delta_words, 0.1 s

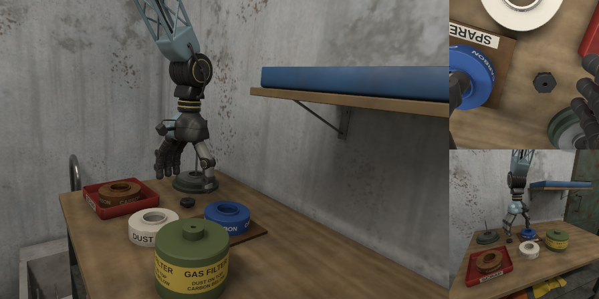R -87 258 713, -1 100 -1, -77 0 64, 129, tips 0 -77 176, 30 74 179, 0 75 178, -30 74 179. Camera 379, 2 24 97, 100 -6 0

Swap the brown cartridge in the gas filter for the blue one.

R right 53 down 3 near 19 ccw 2t500499500i500500500m500500500r500500500
